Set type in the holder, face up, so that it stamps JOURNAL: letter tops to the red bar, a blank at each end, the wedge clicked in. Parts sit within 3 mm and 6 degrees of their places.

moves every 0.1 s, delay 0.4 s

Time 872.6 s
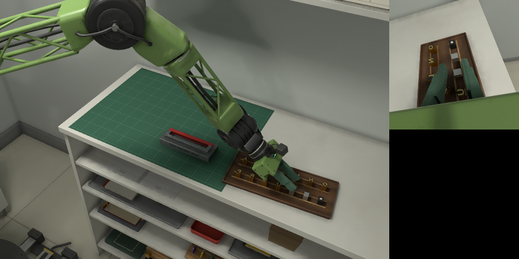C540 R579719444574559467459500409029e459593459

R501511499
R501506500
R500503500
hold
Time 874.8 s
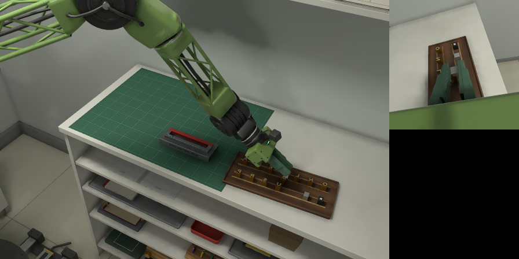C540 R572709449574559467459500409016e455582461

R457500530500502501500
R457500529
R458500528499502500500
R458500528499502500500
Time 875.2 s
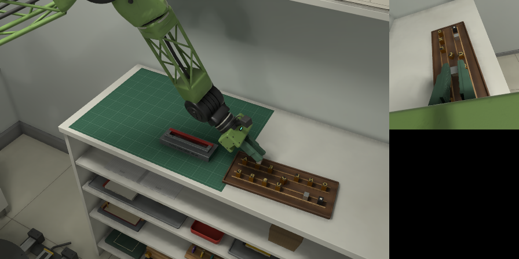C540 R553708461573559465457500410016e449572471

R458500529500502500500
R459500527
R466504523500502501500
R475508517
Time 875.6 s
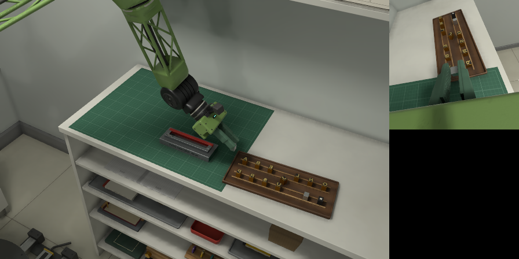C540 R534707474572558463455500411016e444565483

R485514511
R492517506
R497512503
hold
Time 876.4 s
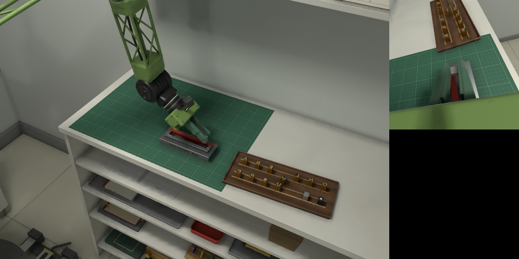C540 R515713487571559461452500412016e438565500

R500504499
R501509499
R501510500
R501510500
R500508499
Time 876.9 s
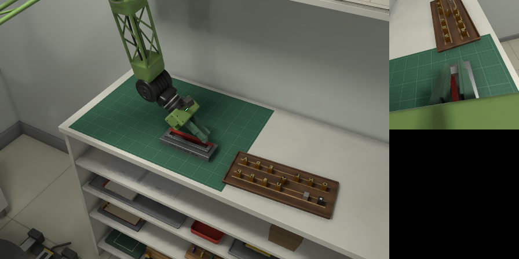C540 R515713487571559461452500412016e438565500

R501507499
R501505499
R501505499
hold
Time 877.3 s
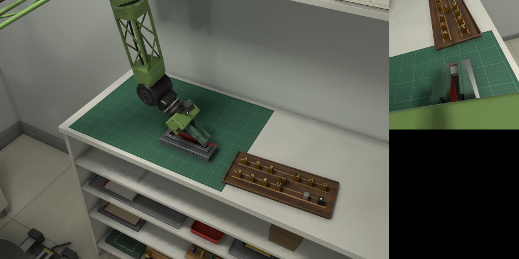C540 R515718487571559461452500412016e440569500

R500501500
hold
hold
R500500500500500500510
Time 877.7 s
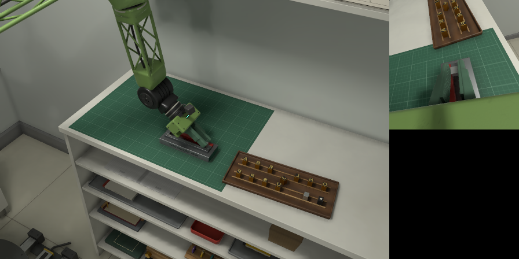C540 R516720487571559461452500412016e441571500

R500500500500500500508
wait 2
R500494500500500500503
R500483500
R502474498500500500503
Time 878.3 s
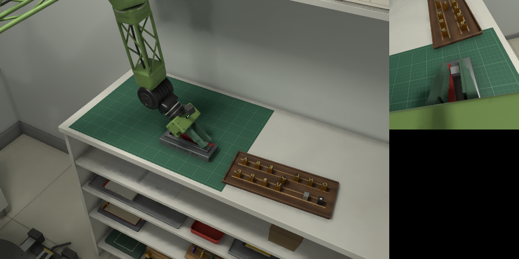C540 R516720487571559461452500412025e441571500

R507471495
R511479493499499505500
R513491492498497512500
R516500490498494515500
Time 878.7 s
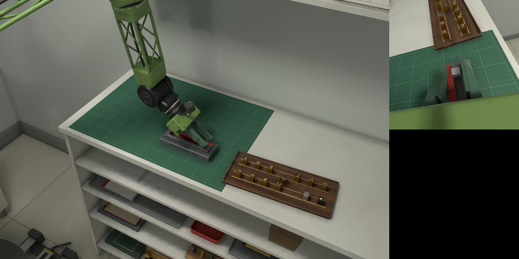C540 R516717487571559461452500412027e440568500

R521503488500492515500
R523504487502490515500
R524504487504489514500
R524503488505488511500
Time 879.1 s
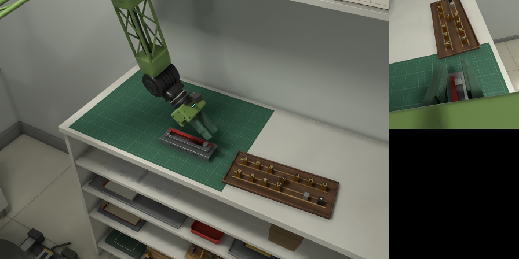C540 R520708484566564462455494411029e437560494

R523502489506487508500
R523502489506486506500
R522502490506486504500
R521502491506486503500
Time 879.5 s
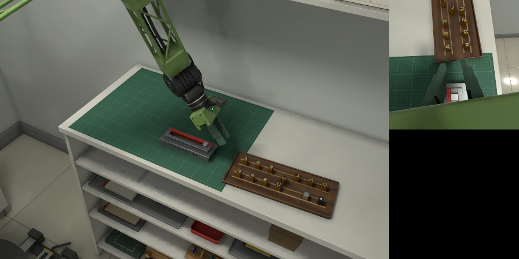C540 R530710478555579472470487406029e440559482

R522500491507485501500
R524500490507484499500
R523501491507485498500
R523500492506486496500
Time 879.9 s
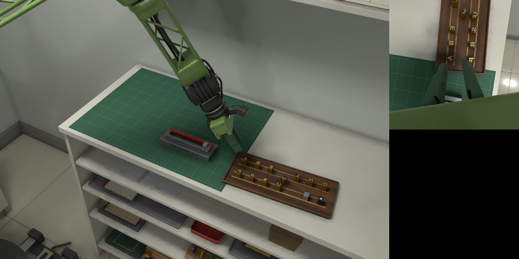C540 R540711474551586490491493401029e444561470

R523499491506485494500
R523499491506485493500
R523500490505486491500
R523499492505486489500
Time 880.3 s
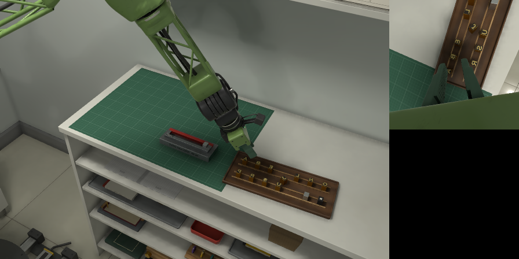C540 R550711469551585510514503401029e448565458

R521498491504487488500
R519499492504488487500
R516499494503489487500
R512500496502491487500
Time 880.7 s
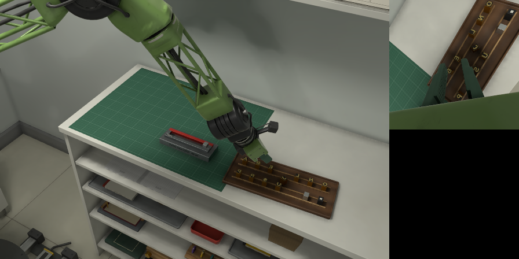C540 R560711466556578528536508407029e451571447

R510507495501494490500
R513516492
R513523493
R509523496
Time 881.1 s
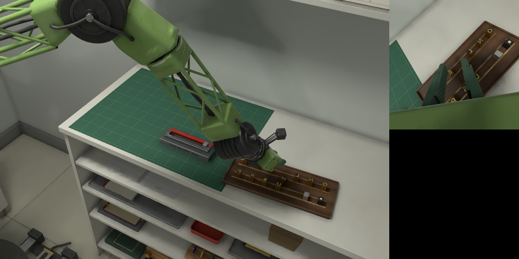C540 R568709462562565543554504416029e455579438

R504515497
R502506498
hold
hold
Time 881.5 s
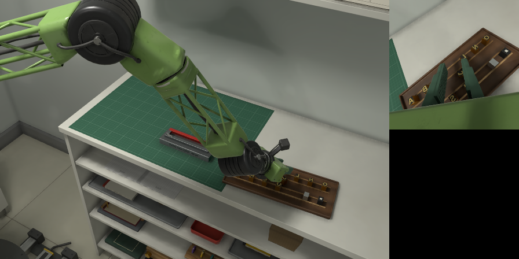C540 R574716459565560547558500419029e458589434

R500502500
R500506500
R500510500
R500512500
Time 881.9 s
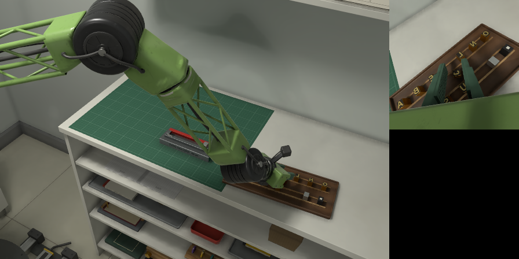C540 R575719459565559547558500419029e459593434

R500511500
R500507500
hold
hold
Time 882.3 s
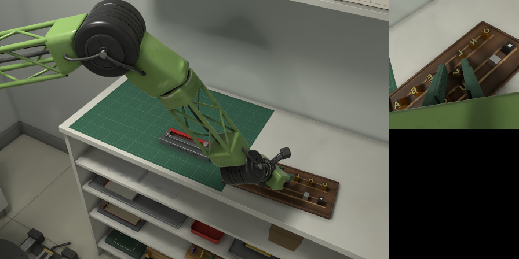C540 R575722459565559547558500419029e460595434

R500500500500501500470
hold
hold
hold
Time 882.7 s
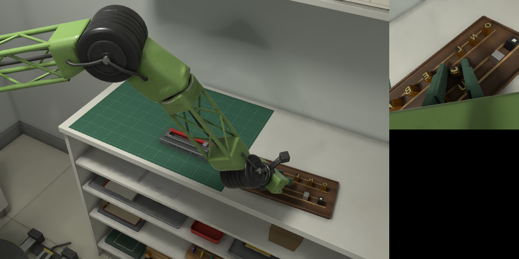C540 R575725459566559547558500419029e460598434

hold
hold
hold
hold
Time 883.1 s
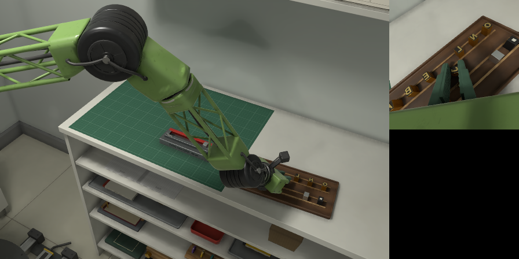C540 R575725459566559546558500418016e460598434

R500488500
R499474501
R497462502
R495459503500500501500
R491469505500502505500
R486483507500504508500
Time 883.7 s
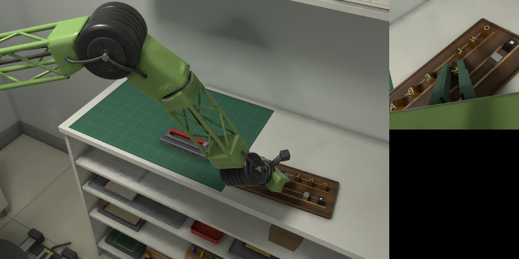C540 R575722459566559546557500418016e460596434

R485494507498508511500
R484499506497511513500
R480501507497513513500
R477502509496514512500
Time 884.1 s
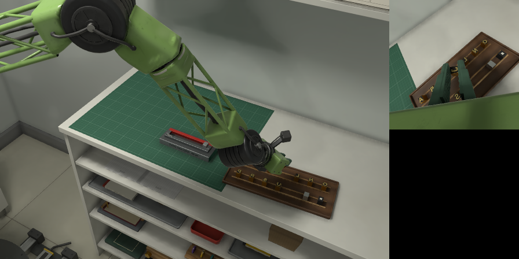C540 R572707460564562545555502417016e455582436

R475502511495514511500
R474501511495515509500
R473502511494516508500
R471502512494516507500
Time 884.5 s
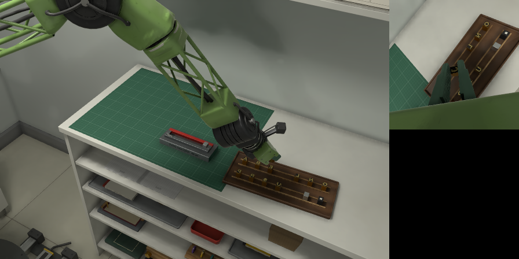C540 R564707463558575532539508408016e452573443

R471501512493517504500
R471502512493517503500
R471501512493516500500
R471500511493516498500
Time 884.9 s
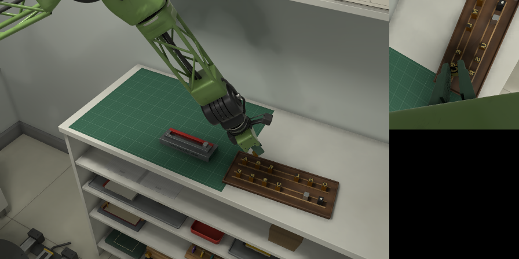C540 R552707468553584513516505401016e448564454

R470500512493516496500
R470499514493516494500
R471498514494515492500
R471497515495513489500
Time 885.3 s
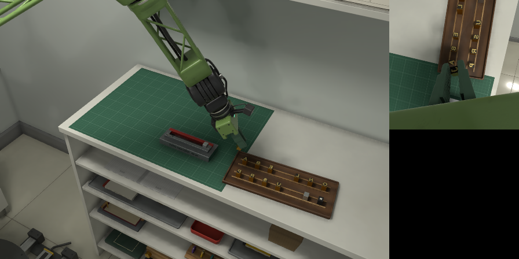C540 R540707473552585492492496400016e443558467

R471497515496512487500
R472497516497510485500
R477498514499508485500
R485499510501507485500
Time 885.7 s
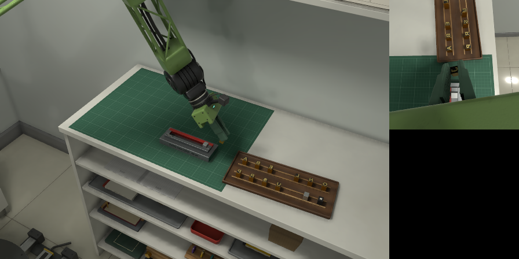C540 R527706480557578473468490406016e439555481

R489505507501504490500
R488513508
R490519505
R496521502
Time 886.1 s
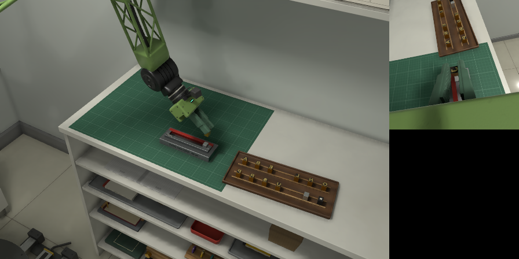C540 R516705486568563462454496411016e435556495

R499514501500499500500
R499506501
hold
hold
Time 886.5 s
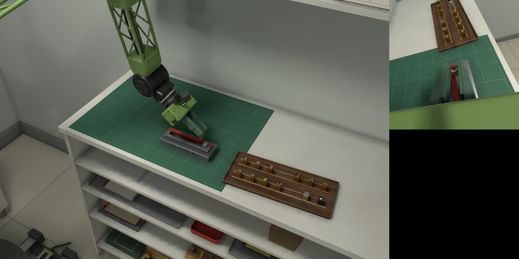C540 R512711488570559461452500412016e436562501

hold
hold
R501504500
R501508499
R501510499
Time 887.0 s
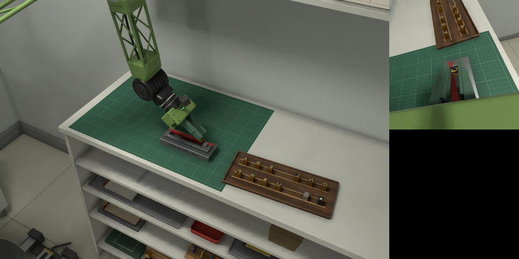C540 R512714489571559462452500412016e437565501

R500509500
R500508500
R500507499
R501506499
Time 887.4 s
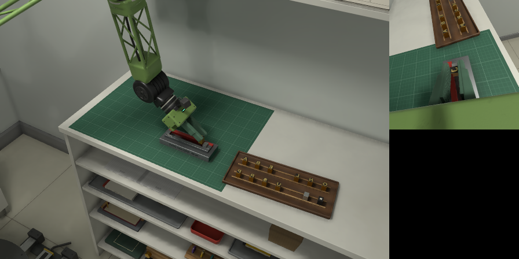C540 R512716488571559462452500412016e438566501

R501505499
hold
hold
R500501500500500500510
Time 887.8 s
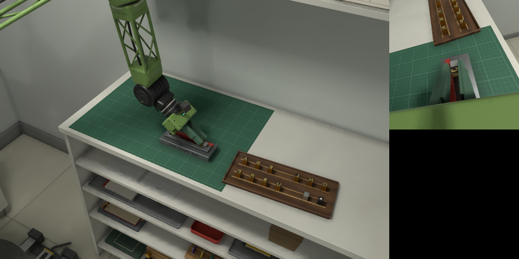C540 R512719488571559462452500412016e440570502

R500501500500500500508
hold
hold
R501497500500500500504
R501488500
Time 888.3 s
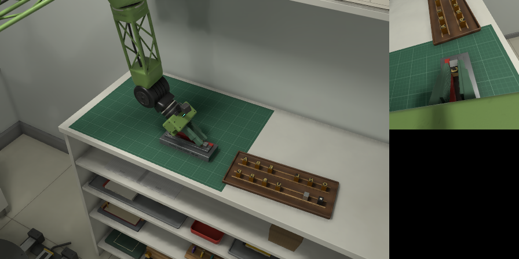C540 R513720488571559462452500412016e440571502

R504479498
R517479492
R531486486
R542494482500499500500
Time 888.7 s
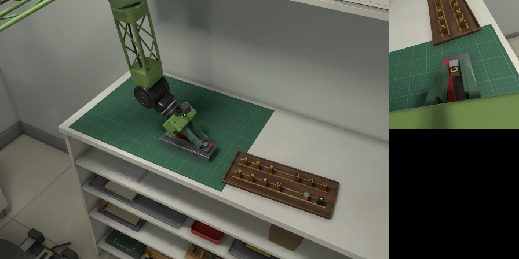C540 R513720488571559462452500412027e440571502

R546498481500498500503
R548501480
R548501479500499499500
R548501480500498499500
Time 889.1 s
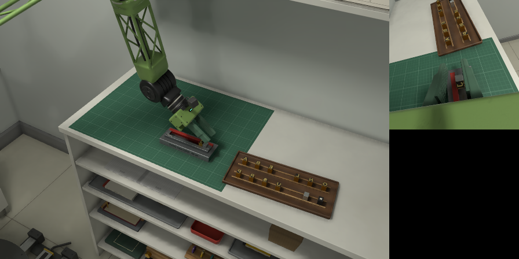C540 R520712485571559461452500412028e440565496

R548501480500498499500
R548501480
R548501479500498499500
R548501479
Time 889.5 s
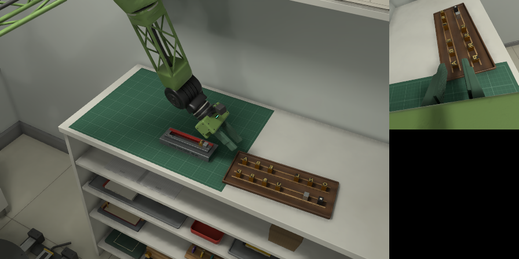C540 R541712476571559462454500411031e446571486

R548501480500499499500
R548501481499498498500
R548502480
R548502480500498499500
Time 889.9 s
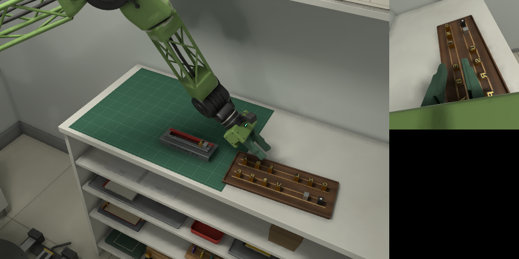C540 R563712467573559464456500410031e452580477

R546502481
R539505484
R531510488500499499500
R521515492
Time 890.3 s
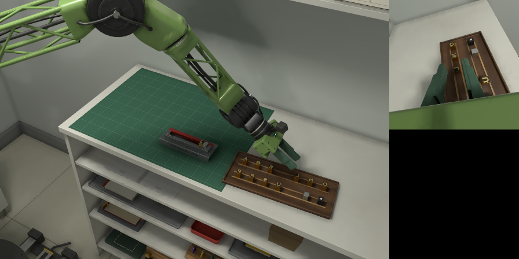C540 R584713457574557465457499410031e458593468

R513517495
R507511498
hold
hold
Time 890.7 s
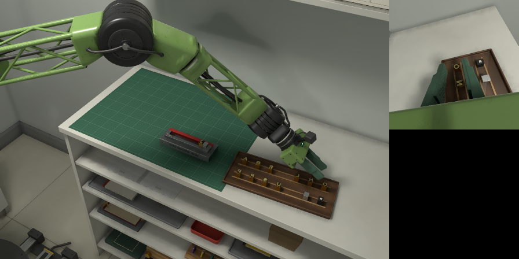C540 R601715450575557466458500409031e462608462

hold
R500507501
R500512500
R500513500
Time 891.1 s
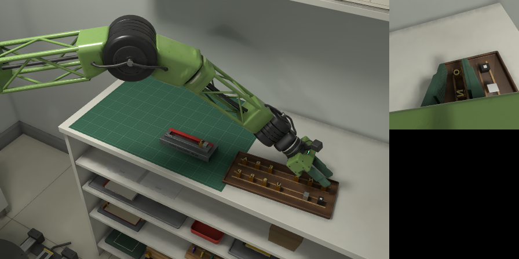C540 R605719448575557466459500409031e464616461

R500510500
R500507500
hold
hold
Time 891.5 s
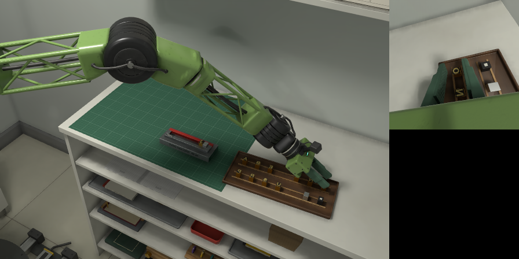C540 R605722449575557466459500409031e464618461

R500499500500500500469
hold
hold
hold
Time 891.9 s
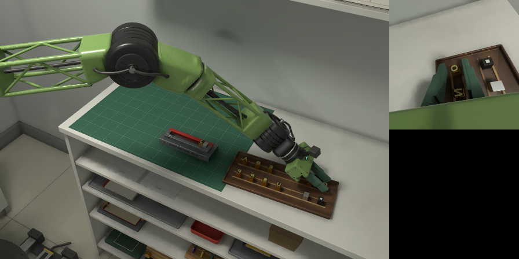C540 R605725448575557466459500409031e465621461

hold
hold
hold
hold
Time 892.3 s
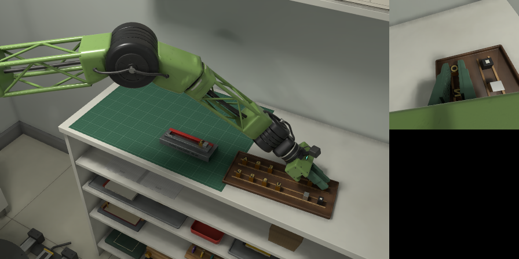C540 R605725448575557466459500409016e465621461

R500488500
R499475501
R493464503
R485464506
R471474512
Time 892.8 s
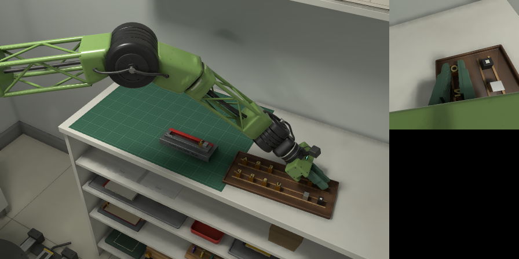C540 R605725448575557466459500409016e465621461

R459488518500501500500
R453496521500502500500
R451499520500502501500
R451500520
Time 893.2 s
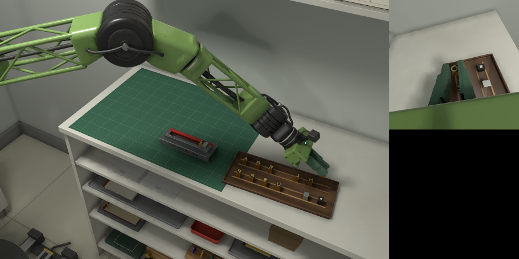C540 R600710450575556466459500409016e462606462

R451501520500502501500
R451501521
R451500521
R452500520499502501500
